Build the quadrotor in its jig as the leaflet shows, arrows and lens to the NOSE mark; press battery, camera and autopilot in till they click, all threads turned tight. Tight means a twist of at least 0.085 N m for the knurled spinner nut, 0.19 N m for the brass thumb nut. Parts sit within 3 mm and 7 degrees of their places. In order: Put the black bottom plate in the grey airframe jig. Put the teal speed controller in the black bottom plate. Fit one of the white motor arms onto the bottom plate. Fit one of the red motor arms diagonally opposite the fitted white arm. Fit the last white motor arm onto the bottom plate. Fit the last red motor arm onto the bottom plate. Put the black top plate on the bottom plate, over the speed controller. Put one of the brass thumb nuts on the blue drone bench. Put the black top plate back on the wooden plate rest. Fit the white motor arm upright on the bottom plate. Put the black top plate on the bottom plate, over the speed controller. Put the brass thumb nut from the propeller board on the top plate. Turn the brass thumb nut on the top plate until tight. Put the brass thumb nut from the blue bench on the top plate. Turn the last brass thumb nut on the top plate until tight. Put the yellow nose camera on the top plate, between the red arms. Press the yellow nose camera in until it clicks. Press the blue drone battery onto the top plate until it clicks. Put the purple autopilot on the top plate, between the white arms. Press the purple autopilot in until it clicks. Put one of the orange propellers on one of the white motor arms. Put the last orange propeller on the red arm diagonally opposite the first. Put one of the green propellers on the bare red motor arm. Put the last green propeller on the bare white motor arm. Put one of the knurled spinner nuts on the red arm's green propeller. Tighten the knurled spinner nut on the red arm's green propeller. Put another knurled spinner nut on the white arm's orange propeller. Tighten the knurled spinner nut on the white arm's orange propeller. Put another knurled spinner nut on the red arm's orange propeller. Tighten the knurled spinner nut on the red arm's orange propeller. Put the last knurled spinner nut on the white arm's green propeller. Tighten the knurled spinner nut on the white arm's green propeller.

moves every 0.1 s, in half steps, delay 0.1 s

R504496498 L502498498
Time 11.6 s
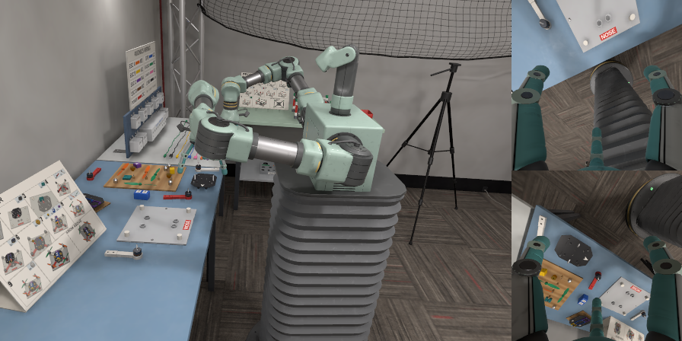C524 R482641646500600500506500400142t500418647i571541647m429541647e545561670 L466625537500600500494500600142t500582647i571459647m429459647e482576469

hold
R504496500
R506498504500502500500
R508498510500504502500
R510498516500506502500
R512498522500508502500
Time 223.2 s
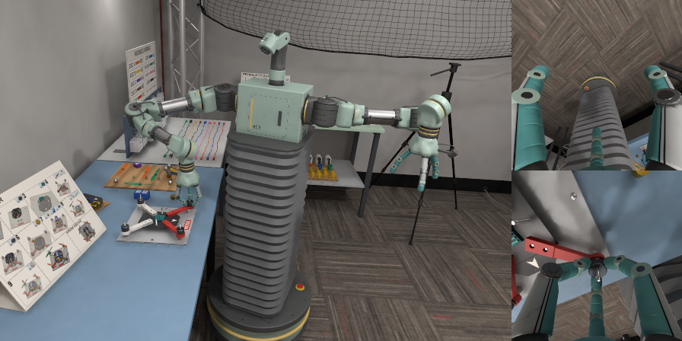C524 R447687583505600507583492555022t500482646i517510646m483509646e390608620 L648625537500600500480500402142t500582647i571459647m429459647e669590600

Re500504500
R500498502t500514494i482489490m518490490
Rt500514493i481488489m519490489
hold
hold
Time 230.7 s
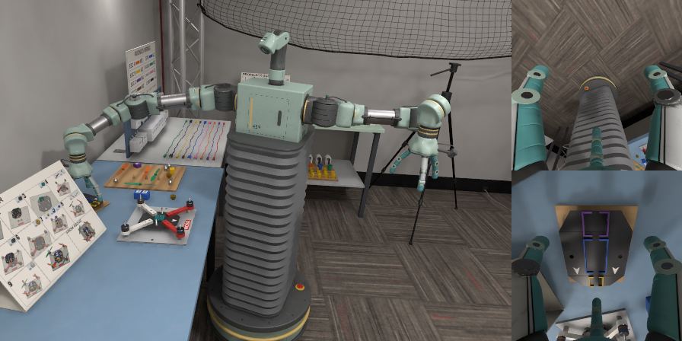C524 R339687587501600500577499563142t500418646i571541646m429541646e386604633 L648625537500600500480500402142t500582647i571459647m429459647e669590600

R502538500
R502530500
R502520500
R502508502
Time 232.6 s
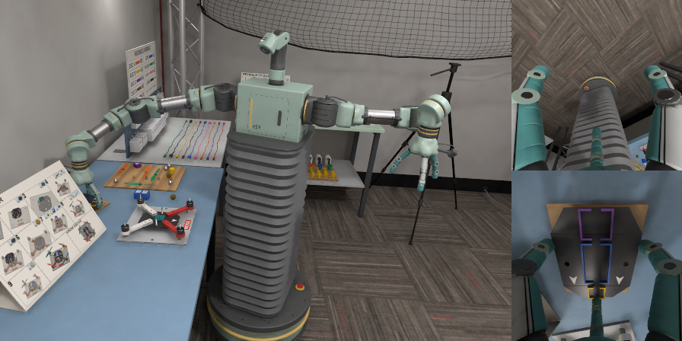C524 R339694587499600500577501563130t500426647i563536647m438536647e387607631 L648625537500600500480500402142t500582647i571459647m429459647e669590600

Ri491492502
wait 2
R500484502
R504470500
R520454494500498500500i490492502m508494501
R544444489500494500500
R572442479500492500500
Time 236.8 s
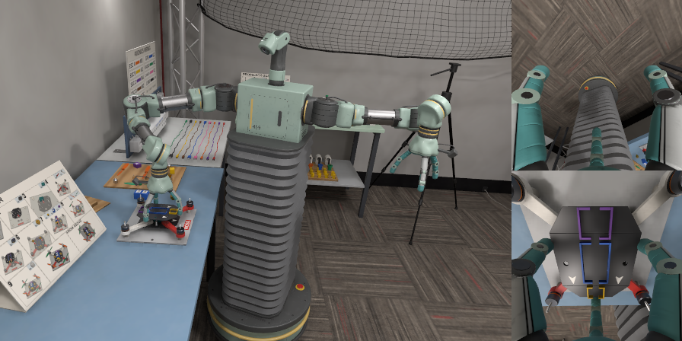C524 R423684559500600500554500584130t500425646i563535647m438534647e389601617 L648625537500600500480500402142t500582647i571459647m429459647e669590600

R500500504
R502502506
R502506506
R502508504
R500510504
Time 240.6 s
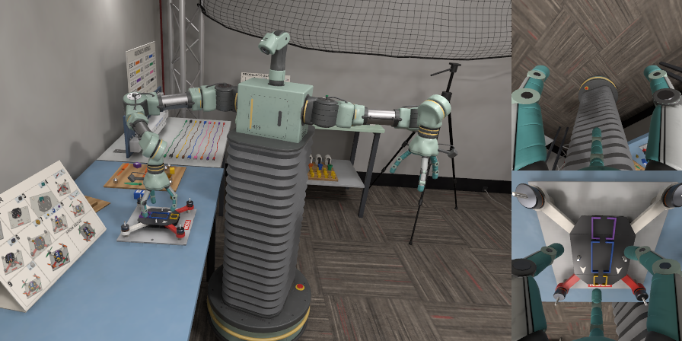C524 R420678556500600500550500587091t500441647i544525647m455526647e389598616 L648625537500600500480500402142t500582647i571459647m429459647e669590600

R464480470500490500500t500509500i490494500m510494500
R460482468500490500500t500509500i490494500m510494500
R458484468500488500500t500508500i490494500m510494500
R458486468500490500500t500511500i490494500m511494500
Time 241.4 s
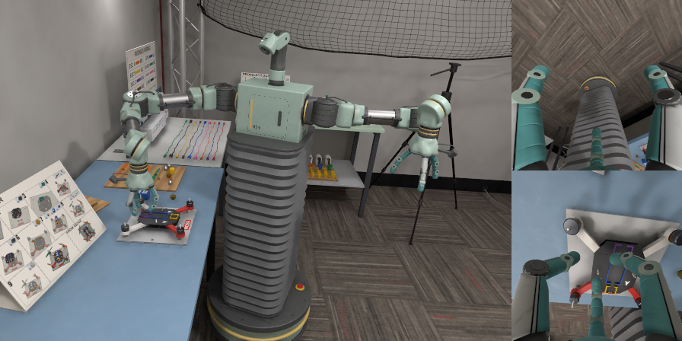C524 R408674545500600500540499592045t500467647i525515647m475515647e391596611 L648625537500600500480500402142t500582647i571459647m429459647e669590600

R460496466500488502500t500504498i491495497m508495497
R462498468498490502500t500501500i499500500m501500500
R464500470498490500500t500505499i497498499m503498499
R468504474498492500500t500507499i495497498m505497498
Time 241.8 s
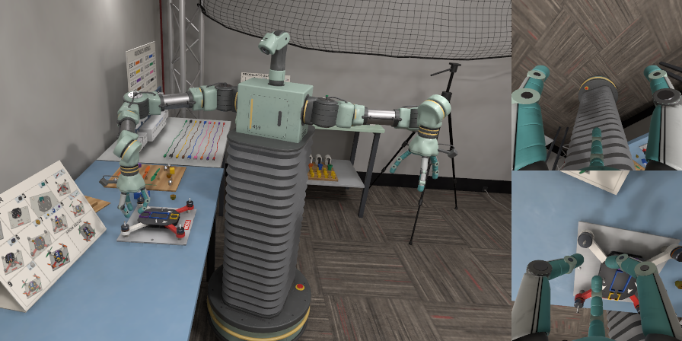C524 R402674540500600500535500594036t500470646i521512645m479512645e392595608 L648625537500600500480500402142t500582647i571459647m429459647e669590600

R470506478500492500500t500500501i502501501m498501501
R476508482t500500501i499500500m500499500
R480510486500494500500i505503502m495503502
R486512490
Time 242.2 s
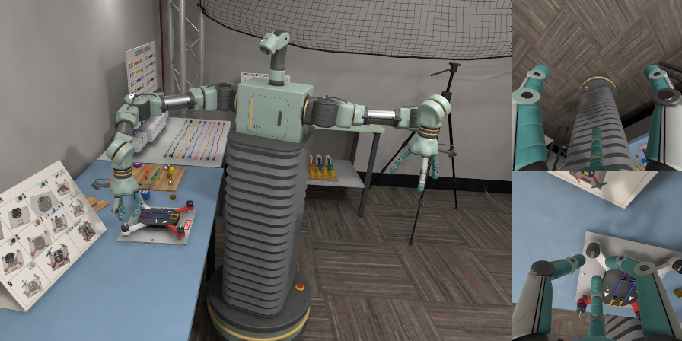C524 R398676536500600501531499595033t500472646i520512645m480511645e394597604 L648625537500600500480500402142t500582647i571459647m429459647e669590600

R490514494
R494516498
R496518500
R498514502
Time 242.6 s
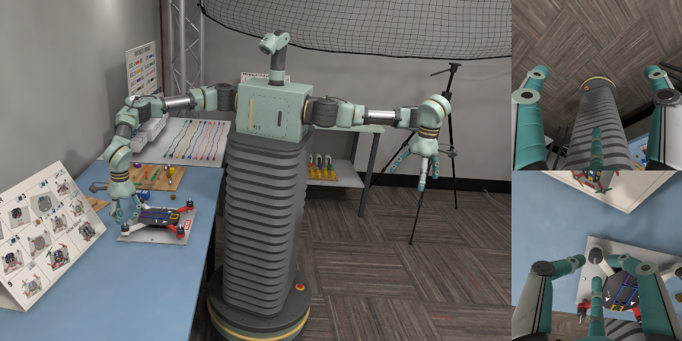C524 R396678535500600500530499595038t500473646i523514646m477513646e395598602 L648625537500600500480500402142t500582647i571459647m429459647e669590600

R500510502
hold
hold
hold
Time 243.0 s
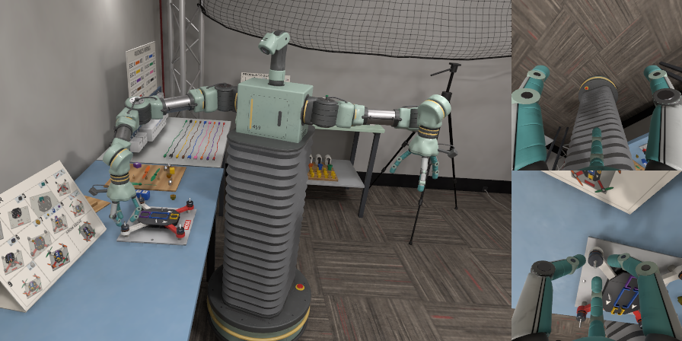C524 R396680535500600500530500595038t500473646i523514646m477513646e395599602 L648625537500600500480500402142t500582647i571459647m429459647e669590600

hold
R500510502500498500500
R500522500498496500500
R502536500
R500540500
R500534500500498502500
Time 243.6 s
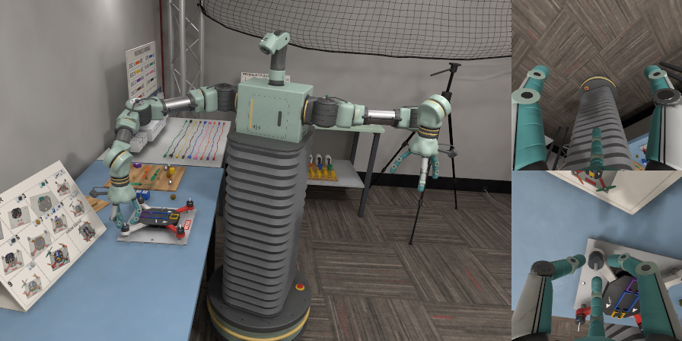C524 R396684535500600500529500596038t500473646i523514646m477513646e396602601 L648625537500600500480500402142t500582647i571459647m429459647e669590600

R500522502
R500510502
R500502504500500500500
hold
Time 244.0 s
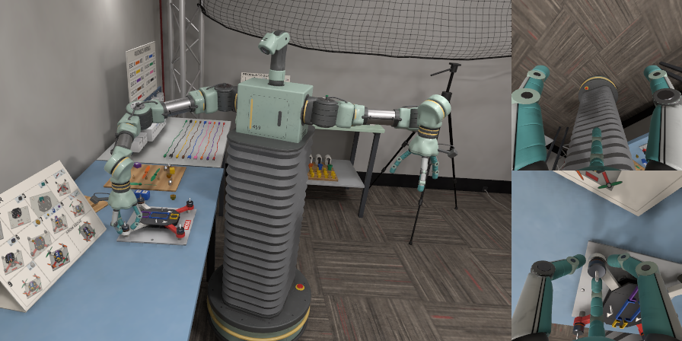C524 R396687534499600500528500596038t500473646i523514646m477513646e397603601 L648625537500600500480500402142t500582647i571459647m429459647e669590600

R500498502
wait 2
Rt500504500i496498500m504498500
hold
Rt500504500i496497500m504497500
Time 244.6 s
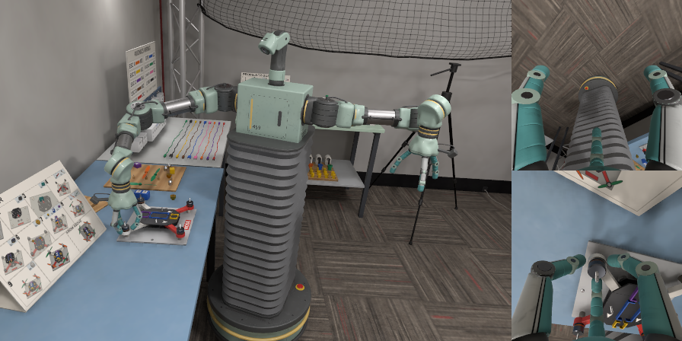C524 R397688534500600500528500596034t500475646i522513646m479513647e397604601 L648625537500600500480500402142t500582647i571459647m429459647e669590600

Rt500504500i496497500m504497500
Rt500504500i496497500m504497500
Rt500504500i496498500m504498500
Rt500499500i499500499m501500499
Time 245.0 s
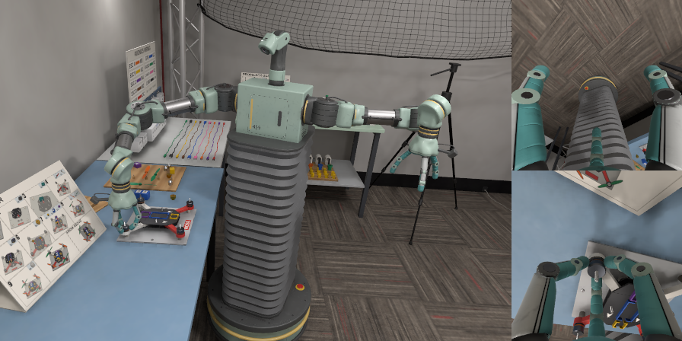C524 R397687534500600500528500596025t500479647i518510647m482510647e397604601 L648625537500600500480500402142t500582647i571459647m429459647e669590600

Rt500505498i492495496m509495496
Rt500511495i484491491m516491491
Rt500516492i479488488m521488488
Rt500515493
hold
Ri481489489m519489489
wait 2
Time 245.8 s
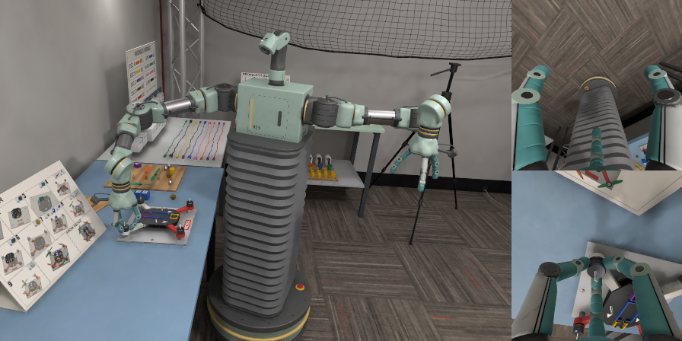C524 R397688534500600500528500596022t500481646i516509646m484509646e397604601 L648625537500600500480500402142t500582647i571459647m429459647e669590600

R498498504500504500500
R496498506500506500500
hold
R496498506498504500500
hold
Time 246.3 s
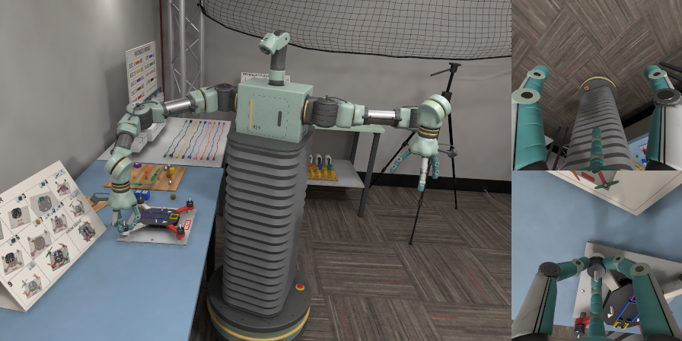C524 R396688535500600500531500595022t500481646i516509646m484509646e397604601 L648625537500600500480500402142t500582647i571459647m429459647e669590600

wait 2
Rt500511495i485491492m515492492
Rt500504499i495497498m505497498
Rt500499500i501500500m499500500
Rt500498500i502501500m498501500
R500498502t500497500i502501500m497501500
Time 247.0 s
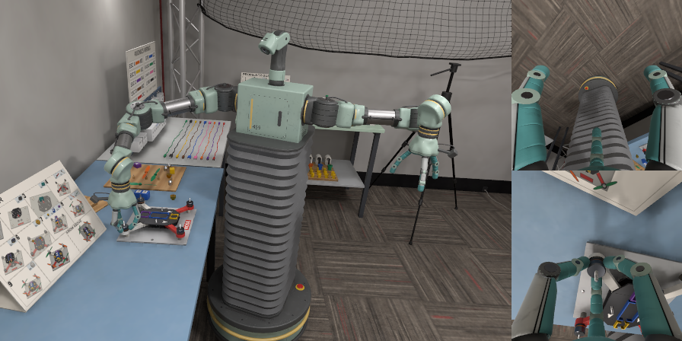C524 R396688535500600499531501595026t500479646i518510646m482510647e396604601 L648625537500600500480500402142t500582647i571459647m429459647e669590600

Rt500496500i503502500m497502500
Rt500495500i504503500m495503500
Rt500497500
hold
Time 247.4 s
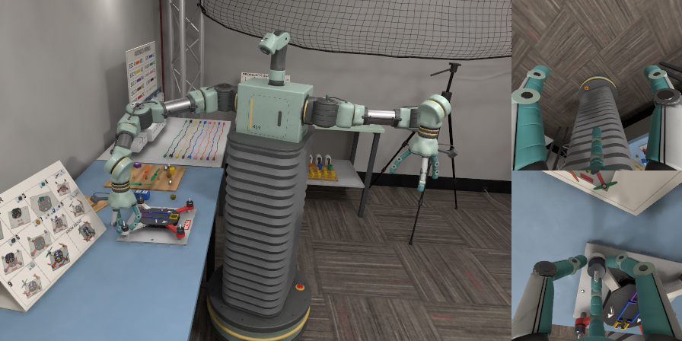C524 R396688535500600500531501595034t500474646i521512646m479512646e396604601 L648625537500600500480500402142t500582647i571459647m429459647e669590600

hold
Ri501500500
hold
R500496502
R500484502
R500470504i499500500m501500500
R500450510t500503499i495497498m505498498
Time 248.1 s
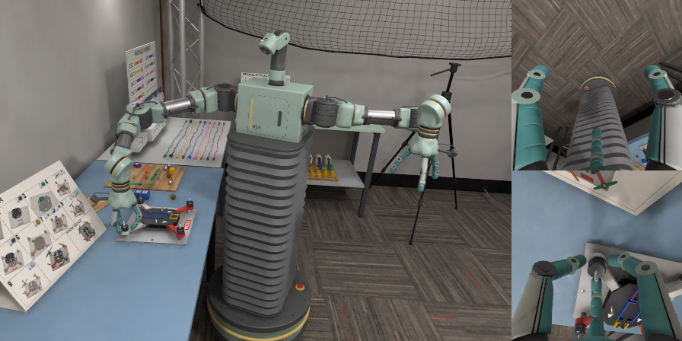C524 R396687535500600499531501595037t500474646i523513646m476513646e396603602 L648625537500600500480500402142t500582647i571459647m429459647e669590600

R500438522500498500500t500499500i499500500m501500500e486456518
R499434552500494500500t500503500i496498499m504498499e471452550
R499440588500490500500t500499501i502501501m498501501
R501454624502484498500
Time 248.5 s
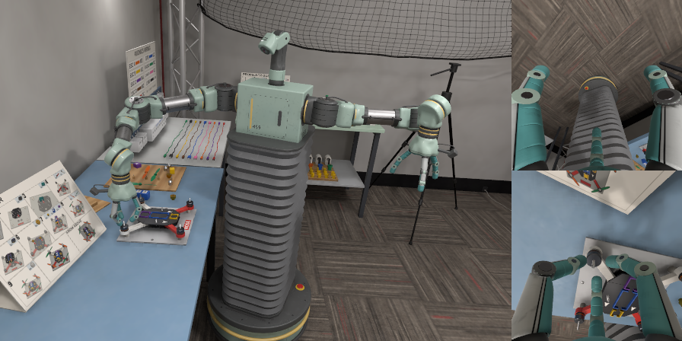C524 R396678538499600499529501596032t500475646i520512646m479512646e392596608 L648625537500600500480500402142t500582647i571459647m429459647e669590600

R502466648502482498500m498501501
R502478658500480498500
R504486658500480500500
R502488640500482500500
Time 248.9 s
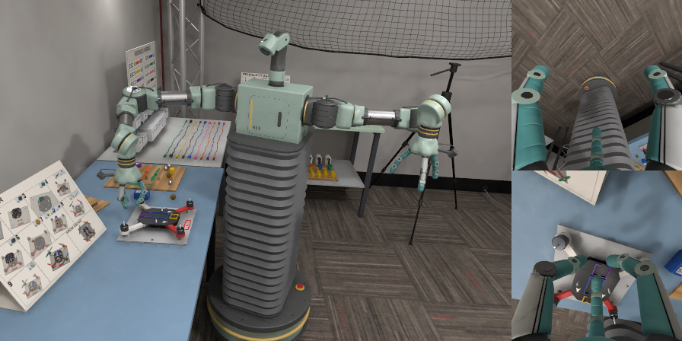C524 R396673560500600499520501598036t500474647i522513646m477513647e385593630 L648625537500600500480500402142t500582647i571459647m429459647e669591600

R503488614502486500500
R503488576
R502490542502494498500
hold
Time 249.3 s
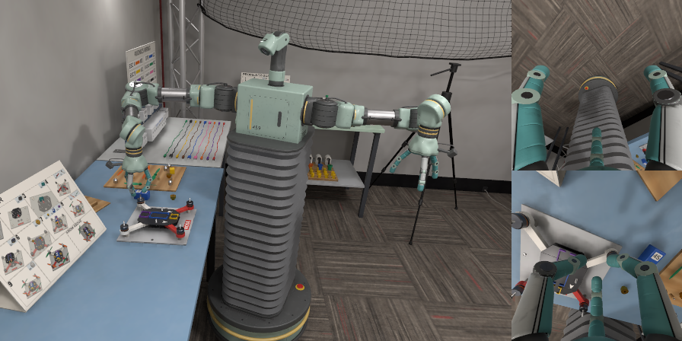C524 R397671577499600499513501599036t500474647i522513646m477513647e384593645 L648625537500600500480500402142t500582647i571459647m429459647e669591599

hold
R500496502500500500500
hold
hold
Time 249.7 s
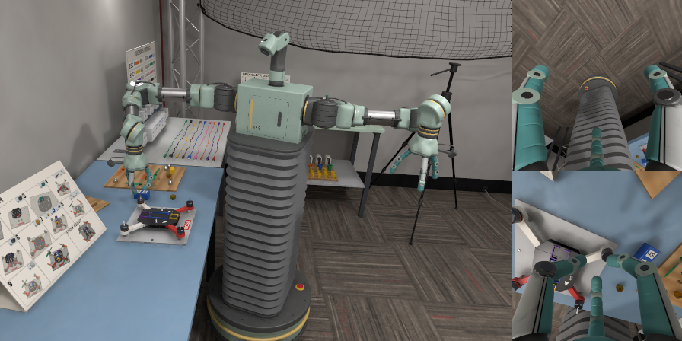C524 R397671578500600500512500599036t500474647i522513646m477513647e384592645 L648625537500600500480500402142t500582647i571459647m429459647e669591599

hold
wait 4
R502498502 B500501496
B501504484
B502507466
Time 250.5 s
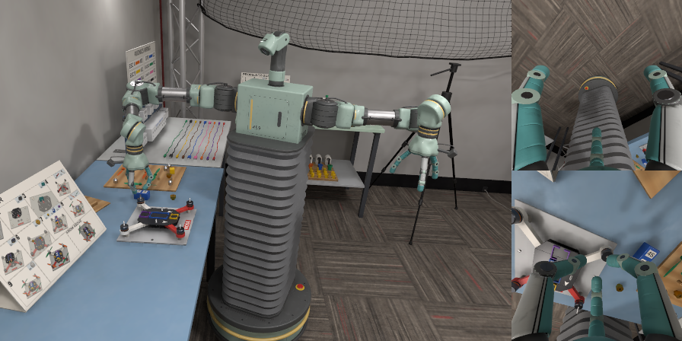C524 R397671579500600500513500599036t500474647i522513646m477513647e384592645 L647625536500600500479500402142t500582647i571459647m429459647e669591599

B503511449
B504514437
B504516430
R502498500 B504516428
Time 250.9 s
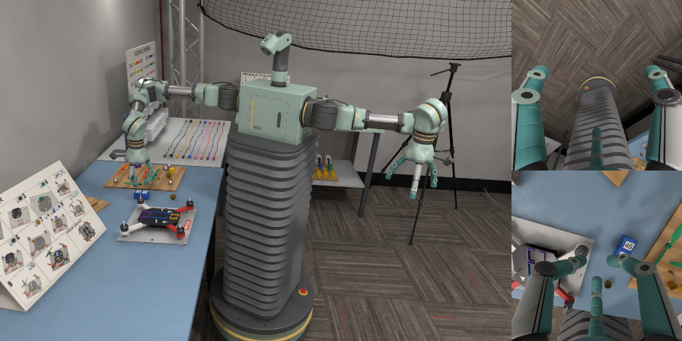C524 R393671599500600500530500596036t500474647i522513646m477513647e393592667 L633625514500600500463500407142t500582647i571459647m429459647e665591572

B504515432
B504513442
B503509457
B501505475
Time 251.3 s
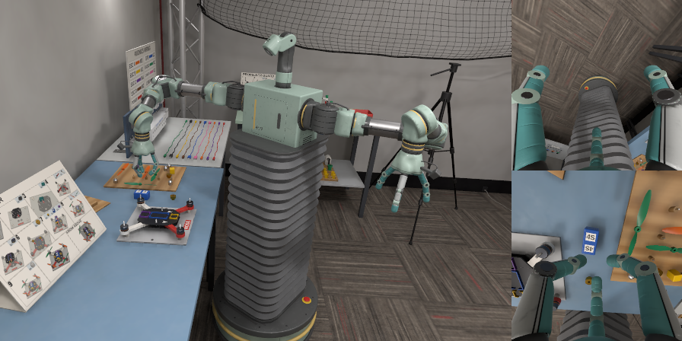C524 R394671618500600500545500589036t500474647i522513646m477513647e404592686 L616625495500600500448500415142t500582647i571459647m429459647e657591548

hold
hold
hold
hold
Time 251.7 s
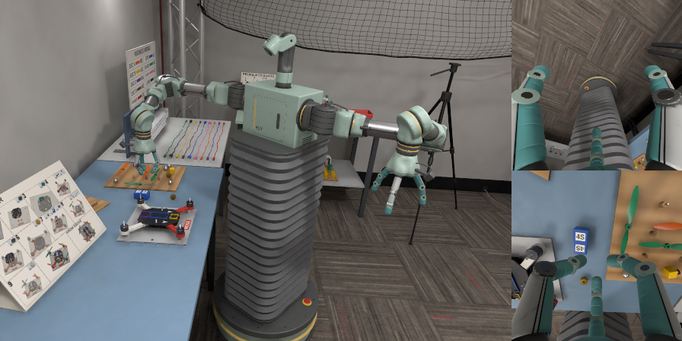C524 R394671621500600500546500589036t500474647i522513646m477513647e405592688 L614624495500600500447500415142t500582647i571459647m429459647e656591546

hold
hold
hold
hold
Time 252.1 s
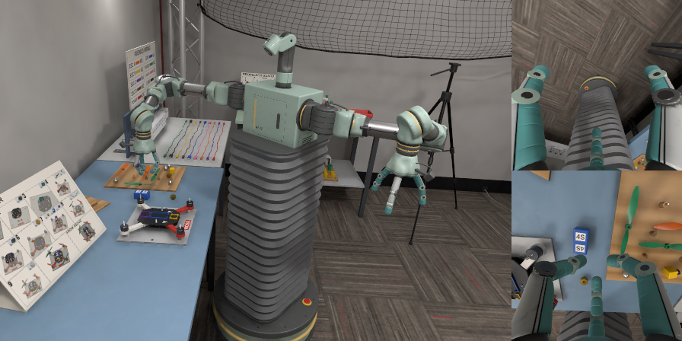C524 R394671620500600500546500589036t500474647i522513646m477513647e405592687 L614625494500600500447500415142t500582647i571459647m429459647e656591545

hold
R508506520500498500500
R518514542500494500500
R531522580500490500500
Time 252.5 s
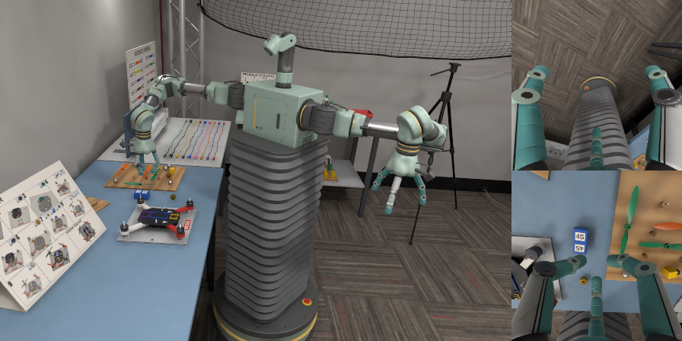C524 R395672622500600500545500589036t500474647i522513646m477513647e406593689 L614625494500600500447500415142t500582647i571459647m429459647e656591546

R545522613500486500500
R554522639500482500500
R560522649500480500500
R560528649500480500500
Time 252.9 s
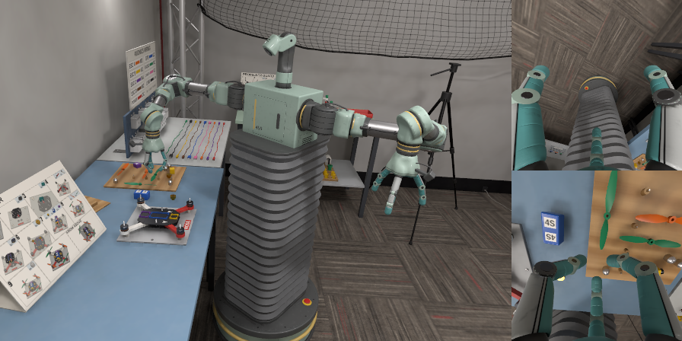C524 R402676641500600500538500593036t500474647i522513646m477513647e415595707 L614625494500600500447500415142t500582647i571459647m429459647e656591546

R556536637500482500500
R543546604500486500500
R529550570500490500500e544504543
R516542536
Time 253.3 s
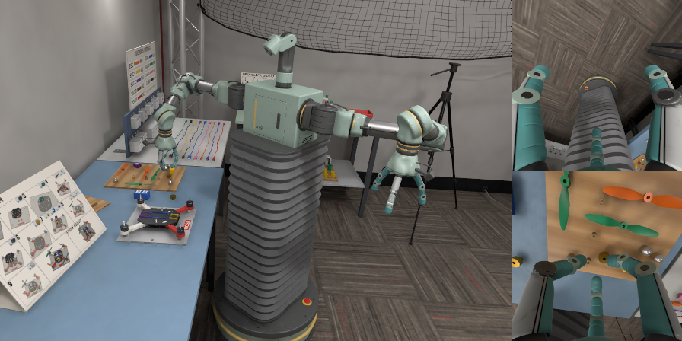C524 R409682659500600500529501596036t500474647i522513646m477513647e427595721 L615625495500600500447500415142t500582647i571459647m429459647e656591545

R506528518
hold
hold
hold
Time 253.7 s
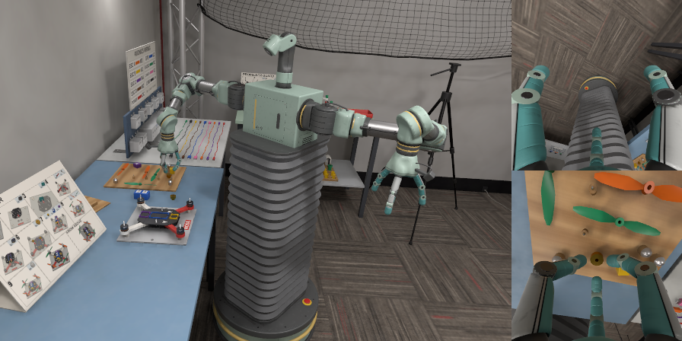C524 R410686661500600500528500596036t500474647i522513646m477513647e428595722 L614625494500600500447500415142t500582647i571459647m429459647e656591545

hold
hold
R502508500500484500500
R502518500500470498500
R502532502500466498500
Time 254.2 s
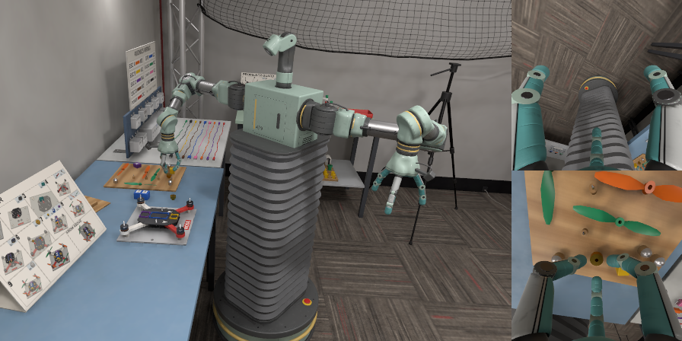C524 R410687661500600500523500597036t500474647i522513646m477513647e427595721 L614625494500600500447500415142t500582647i571459647m429459647e656591545

R502540502500474498500
R502534504500486500500
R502522502
R502510502
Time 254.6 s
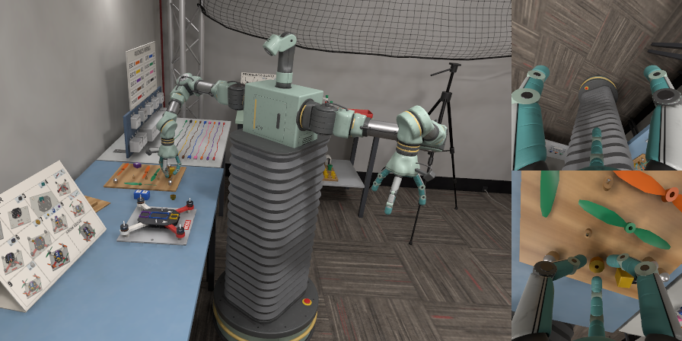C524 R410692661501600500512500599036t500474647i522513646m477513647e425596719 L614625494500600500447500415142t500582647i571459647m429459647e656591545

hold
hold
Rt500504500i497498500m504498500
Rt500505500i496498500
Rt500505500i496498500m505497500
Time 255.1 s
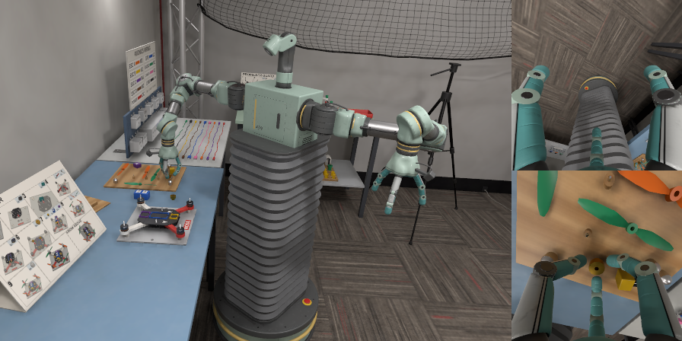C524 R410693661500600500512500599032t500476647i521512646m479512647e425596718 L614625494500600500447500415142t500582647i571459647m429459647e656591545

Rt500505500i496498500m505497500
Rt500505500i496498500m505497500
Rt500505500i496498500m505497500
Rt500501500i500499500m505497500
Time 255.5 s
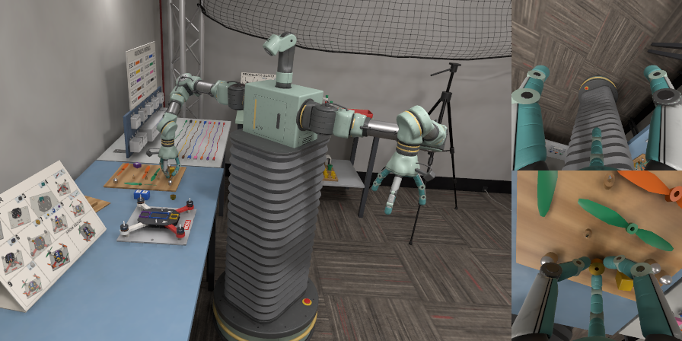C524 R410693661500600500512500599023t500481647i517510647m484509647e424596718 L614625494500600500447500415142t500582647i571459647m429459647e656591545

Rt500505498i494496497m506496497
Rt500510495i488493494m511493493
hold
hold
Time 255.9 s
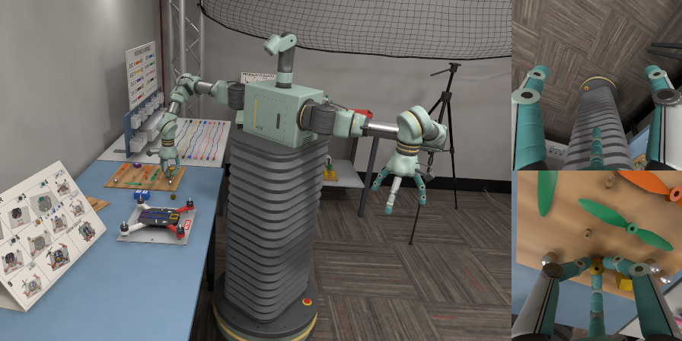C524 R410693661500600500512500599019t500482647i516509646m486508647e425596718 L614625494500600500447500415142t500582647i571459647m429459647e656591545

hold
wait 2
R500484500
R500472498500496500500
R502458486500486500500
